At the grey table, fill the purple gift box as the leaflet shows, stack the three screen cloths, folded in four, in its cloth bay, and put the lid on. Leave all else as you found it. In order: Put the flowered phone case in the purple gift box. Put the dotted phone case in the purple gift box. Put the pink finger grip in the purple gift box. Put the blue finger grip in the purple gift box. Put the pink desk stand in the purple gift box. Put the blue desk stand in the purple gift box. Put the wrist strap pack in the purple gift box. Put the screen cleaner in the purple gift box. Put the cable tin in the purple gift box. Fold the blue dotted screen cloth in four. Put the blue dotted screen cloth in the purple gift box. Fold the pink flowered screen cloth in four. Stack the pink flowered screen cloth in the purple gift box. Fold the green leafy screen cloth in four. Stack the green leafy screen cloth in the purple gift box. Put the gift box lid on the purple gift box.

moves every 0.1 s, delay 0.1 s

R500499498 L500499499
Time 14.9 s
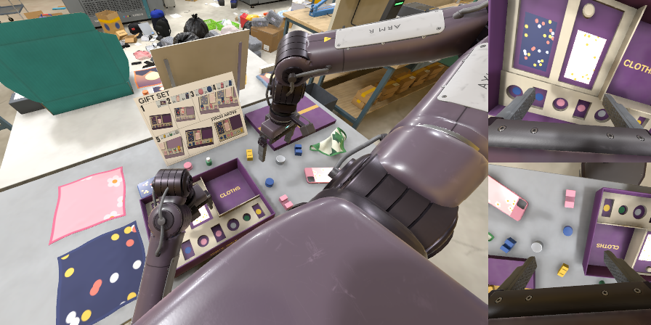C553 R520615349500600500425500434110e583520319 L456645303500600500575500566110e447623219 E459553

R502500499500497500500 L498499497501500501500
R504501499500493500500 L494497494502500502500
R506501499500489500500 L491496492503500502500
R508502499500486500500 L488495490504500503500
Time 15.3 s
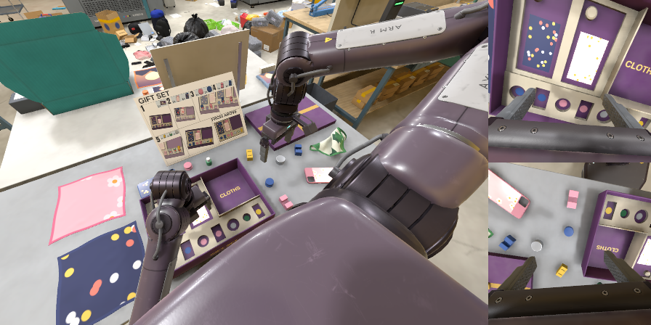C553 R521615349500600500428500431110e583520319 L454644302499600501575500566110e446623217 E459553

R509502500501484500500 L486495489505500504500
R510503500501482500500 L486495488505500504500
R511503500500482500500 L486494488505500504500
R511503501500482500500 L485494488505500504500
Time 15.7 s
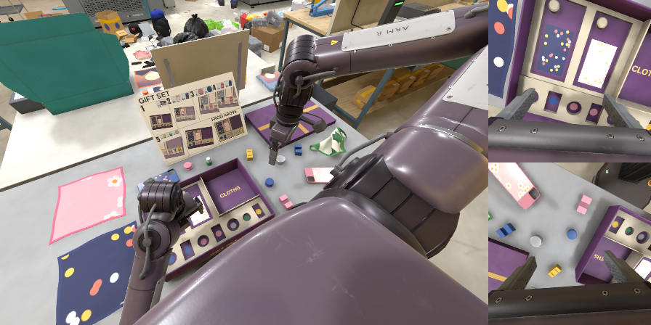C553 R525617350500600500450500413110e585518317 L448642297493599509575500566110e441624211 E459553

R510503501500482500500 L485494488504500504500
R511503500500482500500 L485494488504500505500
R511503500500482500500 L485494488505500505500
R510503500500482500500 L485494488505500504500
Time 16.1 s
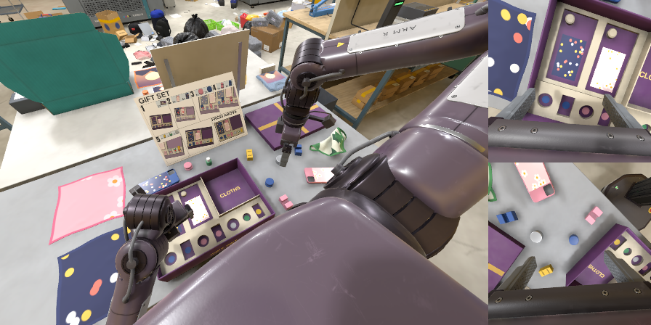C553 R529618351500600500473500404110e586516314 L442640293487598515575500566110e435624204 E459553

R510503501501482500500 L485494488505500504500
R511503501501482500497e497492496 L485494488505500504500
R510503500500482500500 L485494488505500504500
R510503500500482500500 L486494488505500505500
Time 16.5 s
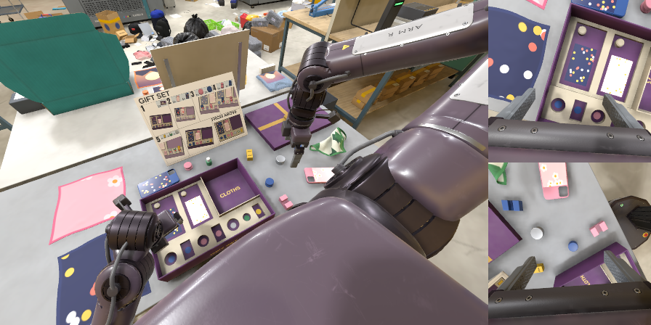C553 R535620352500600500504500400110e585513312 L435637288480595524575500566110e430623195 E459553

R510503500500482500500 L486494488505500505500
R511502501501482500500 L485493488505500504500
R511503501501482500500 L485494488505500504500
R511503500500482499500 L485494488505500504500
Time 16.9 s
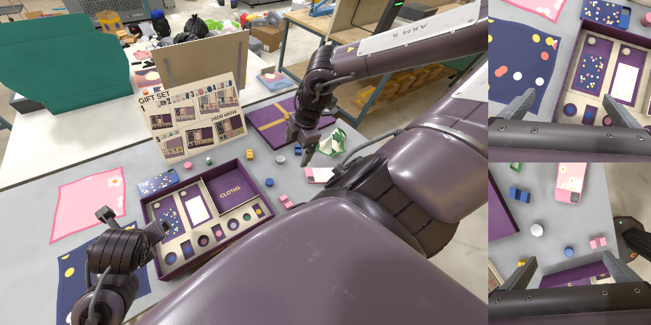C553 R538622352500600500528500404107e585510310 L429635283474592530575500566110e424621186 E459553

R510503500500482500500 L485494488505500504500
R510503500500482500500 L485494488505500504500
R510503501500482500500 L485495488504500504500
R510503501501483500500 L485496488
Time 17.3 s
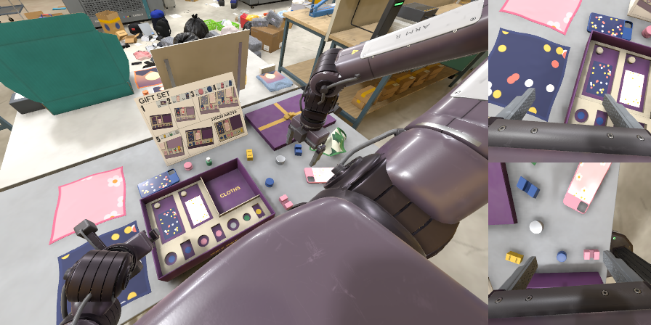C553 R544624353500600500557500418107e584509309 L422632278468587537576500565110e419616176 E459553

R511503501501483500500 L485496488501499501500
R510503500500482500500 L485496488501499501500
R510503500500482500500 L484496488501500501500
R510503501500482500500e494494501 L484496488501500501500
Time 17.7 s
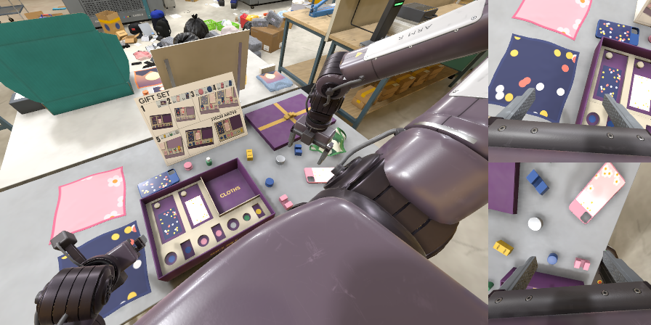C553 R548626354500600500577500436107e583507308 L415630273466586539575500566110e422614169 E459553

R510503500500483500500 L486496489501500501500e505497490
R508503500500485500500 L487497491501500501500e484491496
R508503500500486500497 L487497491501500501500e467486502
R508504500501484500500 L486497489e466486505
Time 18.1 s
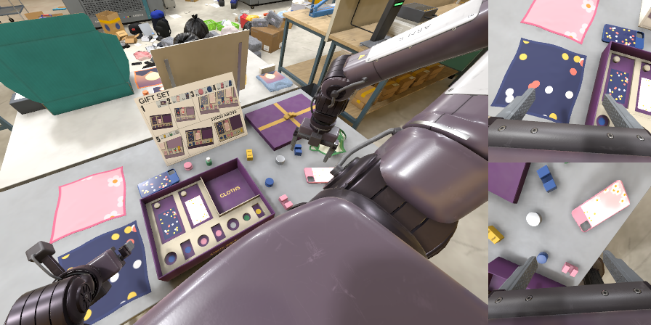C553 R552628355500600500590500457107e581505309 L409629270466585540575500566110e423613164 E459553

R509505500501482500500 L484497488501500501500e476490506
R509506499500482500500 L484497487e487496504
R509507500500483500500 L485497487501499501500e496500503
R509507500500482500500 L485497488e504503501
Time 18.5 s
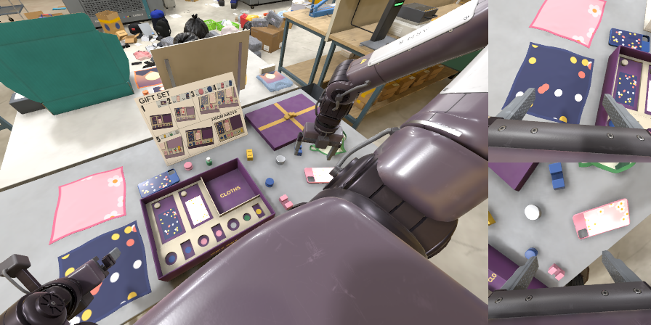C553 R556630356500600500599500483104e580504309 L402627265465584542576500565110e414609166 E459553

R509506500500482500500 L484496488501500501500e512507501
R509506499500482500500 L484497488e519511501
R509506500501482500500 L484497488501500501500e525512501
R509506500501482500500 L484497488e530514503
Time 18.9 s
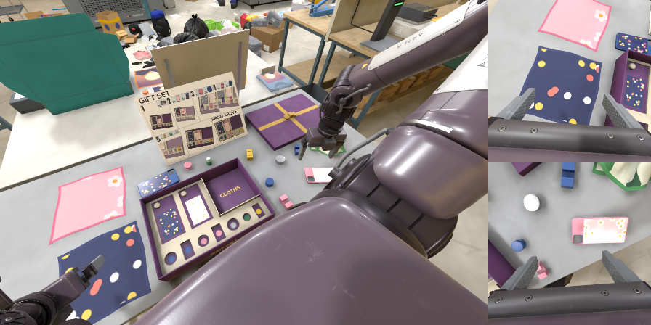C553 R560634356500600500599500511104e578504311 L395626260464583543576499565110e420612167 E459553

R509506500500482500497 L484496488501499501500e533514506
R509507500500482500500 L484497488501499502500e533513509
R509507500500482500500 L484497488e533512513
R509506499500482500500 L484497488e531511516
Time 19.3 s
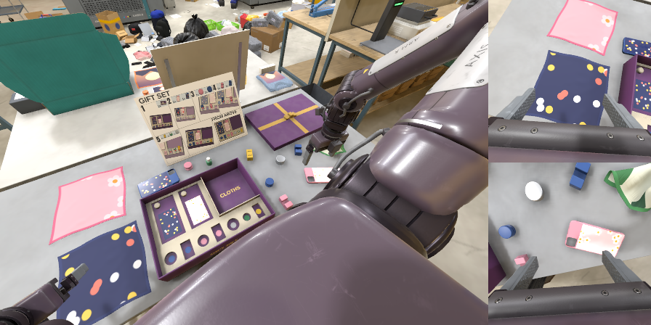C553 R564637357500600500594500535104e577505314 L389625256462582544575499566110e434619170 E459553

R509506500500483500500 L484497488501500501500e528510519
R509506500500483500500 L484497488e525509521
R509506500501482500500 L484496488501500501500e522507522
R509507500501482500500 L484496488e518505524
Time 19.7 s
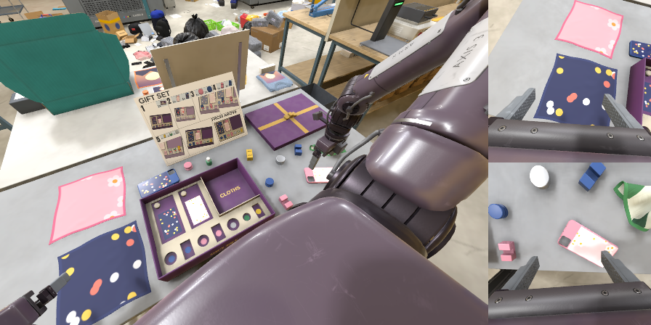C553 R568640357500600500581500559101e575506316 L382623251462581545576500566110e447623178 E459553

R509506500500482500500 L485497488501499501500e514504524
R509506499500482500500 L485497488501499502500
R508507499500482500500 L484496488
R509507500500482500500 L484496487501500501500
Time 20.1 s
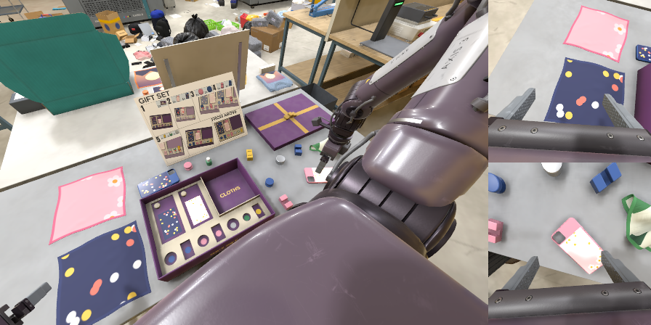C553 R572644358500600500558500581101e574507318 L375622246460579546575500566110e453625188 E459553

R509506500500482500497 L484497488
R509506500501482500497 L484497488501500501500
R509506500501482500500 L484496488501500501500
R509506500500482500500 L485496488501500501500
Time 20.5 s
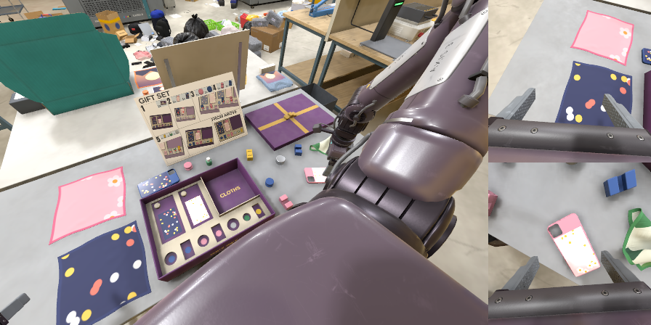C553 R576647358500600500536500593101e573509321 L368620242459578547576500566110e451626195 E459553

R509506500500483500500 L485497488501500501500
R508506500500484500500 L486497489
R507505499500486500500 L488497490501499501500
R505503499500489500500 L491498492
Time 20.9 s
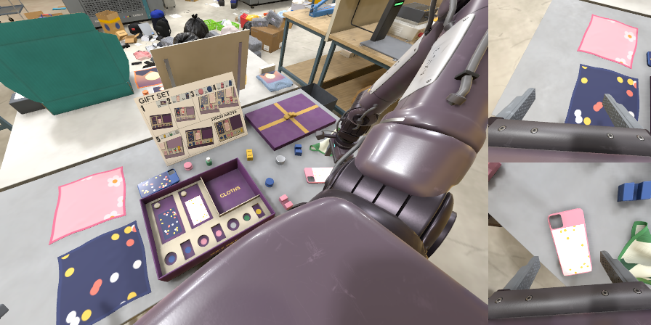C553 R580650359500600500507500600098e572512324 L361619237458577548576500565110e447626199 E459553

R504502499501493500500 L493499494
R502501499501496500500 L496499496
R501499499
hold
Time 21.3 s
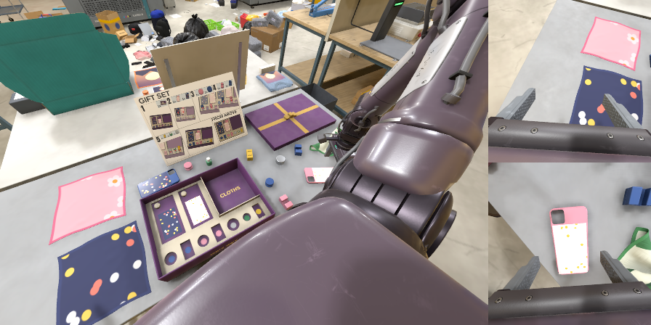C553 R582651359500600500497500600098e572513325 L359618235458577548575500566110e445626201 E459553

R500499499
hold
hold
R500499498 L500499498
R500498497 L500499497
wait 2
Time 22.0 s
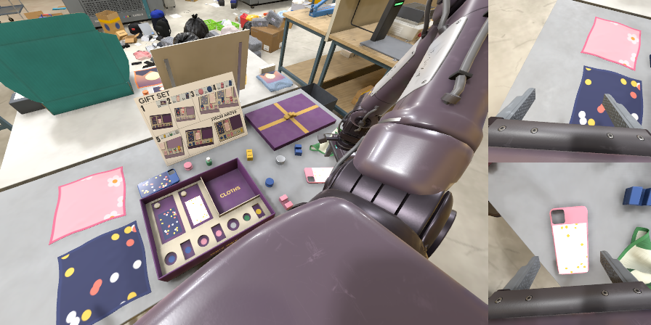C553 R582651359500600500498500600098e572513325 L359618235458577548575500566110e445626201 E459553

hold
R499506499
R499513500500500500497
R500520500
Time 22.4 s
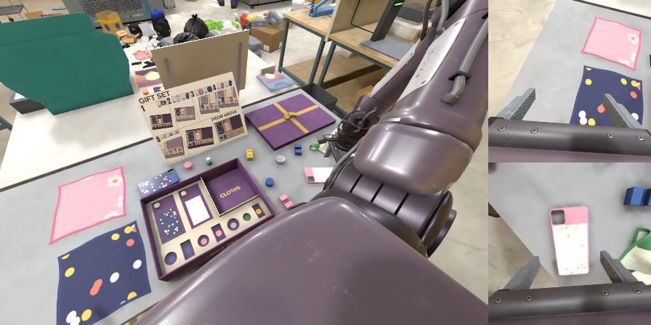C553 R582653359500600500498500600098e572513325 L359618235458577548575500566110e445626201 E459553

R500525500
R500527500
R499525500500501500500
R499519500500501500497 L499500498
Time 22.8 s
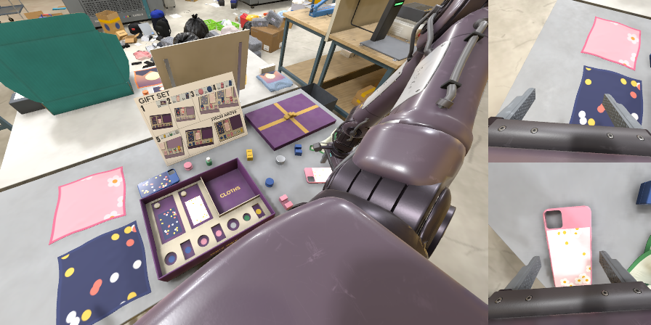C553 R581664359500600500498500600095e576523328 L359618235458577548575500566110e445626201 E459553

R500512500
R500505499
hold
hold
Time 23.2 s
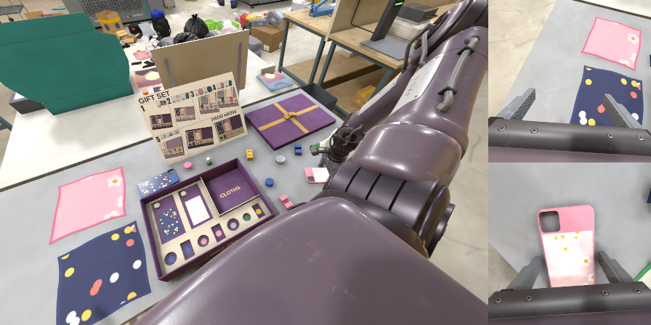C553 R581669359500600500499500600092e578529329 L359618235458577548575500566110e445626201 E459553

hold
hold
R500499499500500500496
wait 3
R500499499500500500496
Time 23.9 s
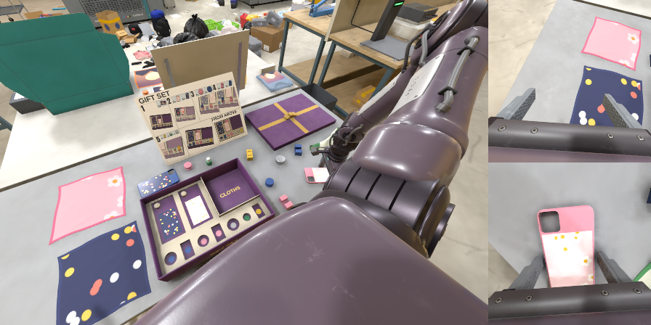C553 R581669360500600500499500600088e578529329 L359618235458577548575500566110e445626201 E459553

hold
R500499499500500500496
hold
R500499498500500500496
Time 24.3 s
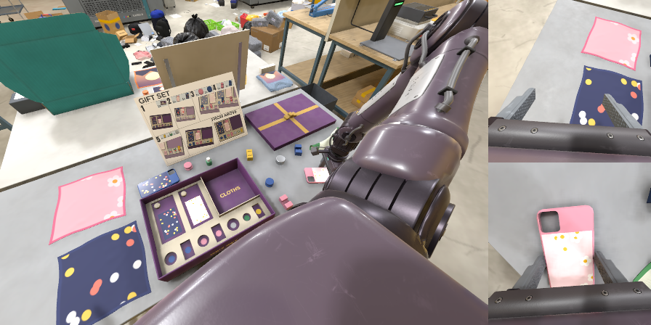C553 R581669360500600499499501600080e578530329 L359618235458577548575500566110e445626201 E459553

hold
R500499499500500500496
hold
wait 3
Re508503495
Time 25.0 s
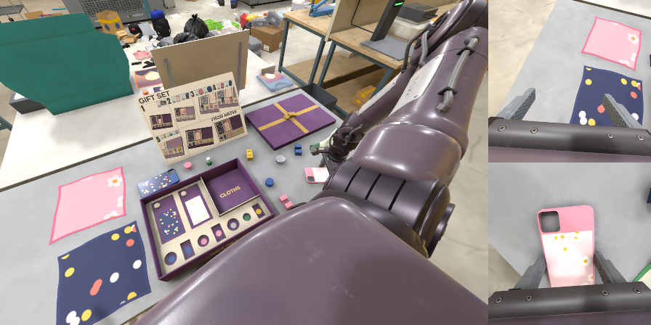C553 R581669360500600499499501600077e578530329 L359618235458577548575500566110e445626201 E459553

Re514505490
Re514506490
Re512506491
Re511506492
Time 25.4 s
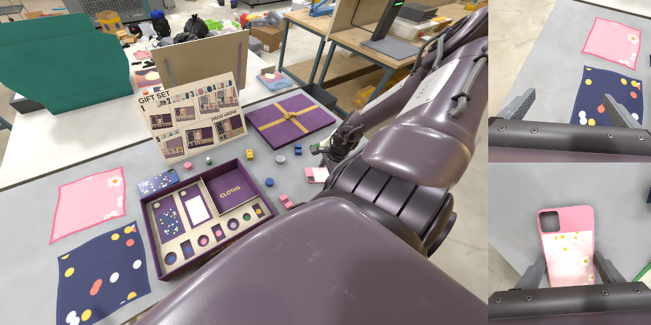C553 R581669360500600499499501600077e583531326 L359618235458577548575500566110e445626201 E459553

Re510506492
Re510507492
Re509507493
Re508505493
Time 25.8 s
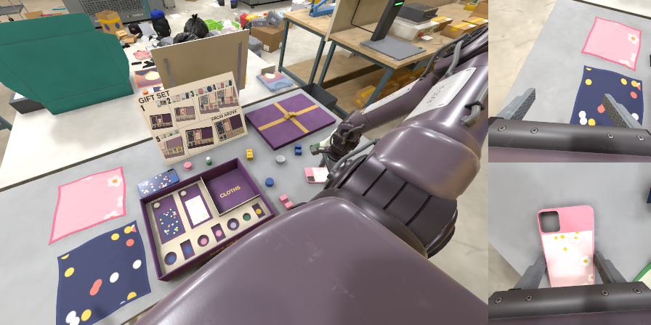C553 R581669360500600499498501600077e587534322 L359618235458577548575500566110e444626201 E459553

Re508506493
Re508507493
Re507507494
R500496499
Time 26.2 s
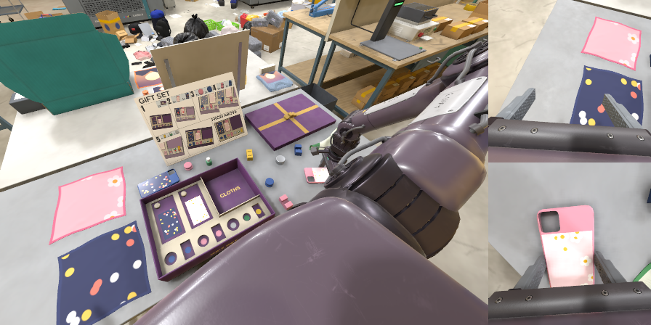C553 R581670360500600499499501600077e591536319 L359618235458577548575500566110e445626201 E459553

R500486499
R500476498
R499467498
R499461499 L500500498
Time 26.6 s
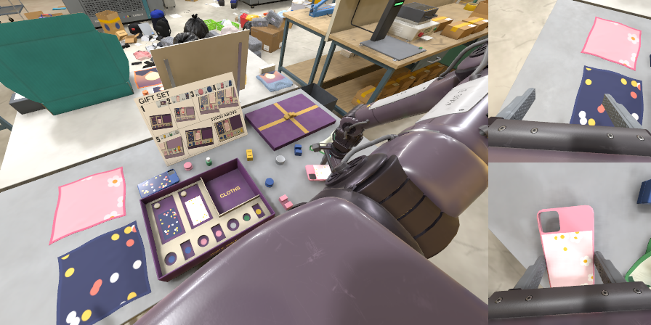C553 R581664359500600499499501600077e592533316 L359618235458577548575500566110e445626201 E459553

R499459499
R495461498e501478483
R487469497500502500500
R477478496500505500500
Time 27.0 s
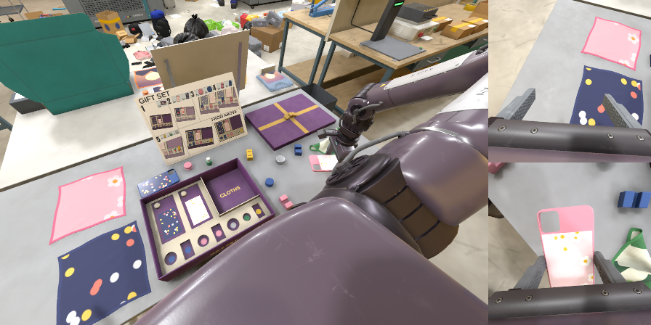C553 R580647360500600500499500600077e592521310 L359618235458577548575500566110e445626201 E459553

R468488494500508500500
R460495493500510500500
R457498493500510500500
R457499493500510500500
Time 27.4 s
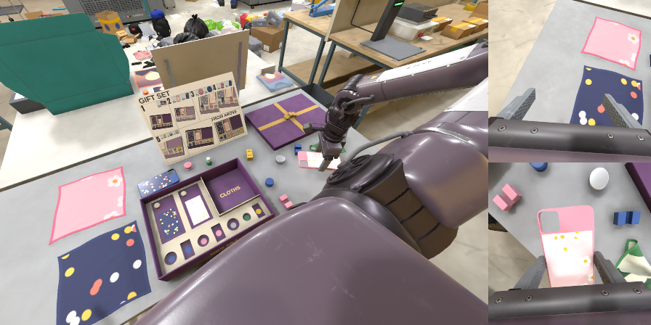C553 R564641357500600500512500599077e592520308 L359618235458577548575500566110e445626201 E459553

R457499492500510500500
R457498492500510500500
R457498492500510500500
R457499492500510500500
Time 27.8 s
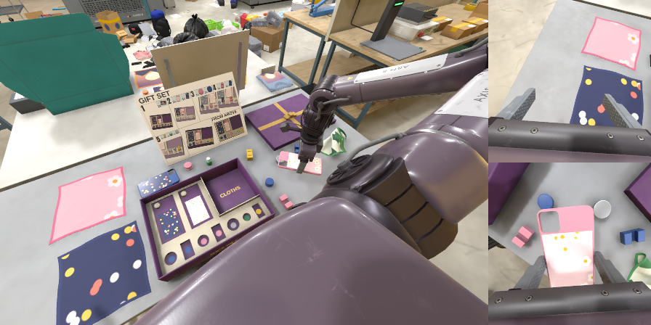C553 R545640355500600500527500596077e592528314 L359618235458577548575500566110e445626201 E459553

R457499492500510500500
R457498492500510500500
R457498492500510500500
R461499492500509500500
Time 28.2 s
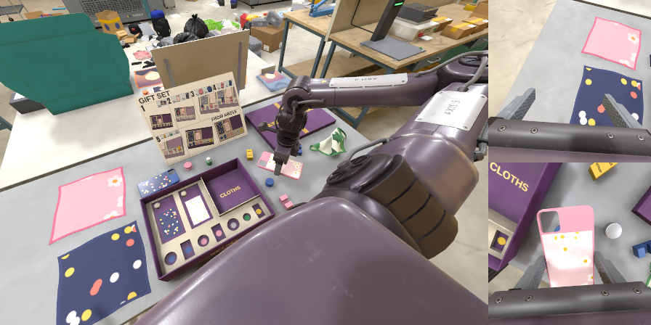C553 R526640352500600500542500591077e590543322 L359618235458577548575500566110e445626201 E459553

R471499492500507500500e484532515
R480499493500505500500e485511513
R483499493501503500500e486502512
R484499493500503500500e487501511
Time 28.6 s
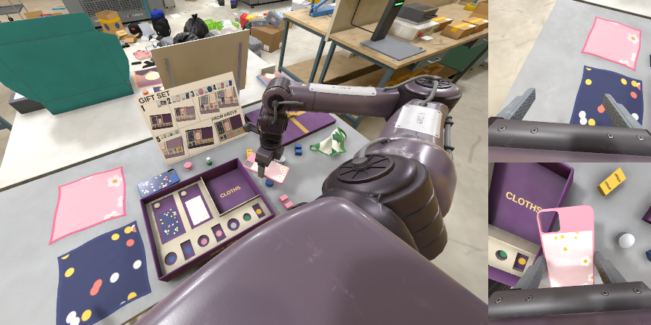C553 R515640349500600499550501587077e583557328 L359618235458577548575500566110e445626201 E459553

R482499493500504500500e485501512
R473499489500507500500e476501517
R464499484500509500500e470502520
R460499482500509500500e464501521
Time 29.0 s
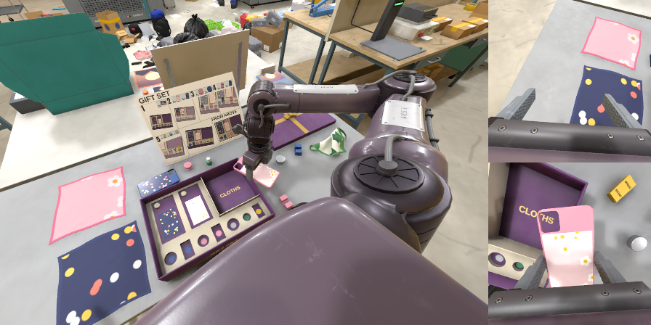C553 R504640345500600499558500582077e576558334 L359618235458577548575500566110e445626201 E459553

R459499481500509500500e460499520
R459499482500509500500e459496518
R460499482500509501500e456493515
R460499482500510501500e453488513
